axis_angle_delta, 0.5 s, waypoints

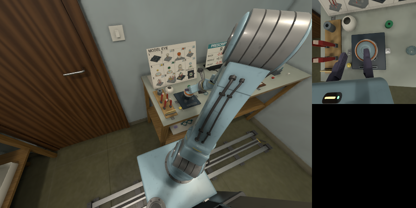R 417 -249 131, 69 9 -71, 13 -99 0, 42. Base. Camera 11 158 601, 59 -22 -78, -35 -94 0

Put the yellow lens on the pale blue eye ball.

position: -2.0 5.3 0.0; rotation: -0.10 0.26 0.96 29.5; gripper: 3.2
base: 0.0 -0.1 0.0
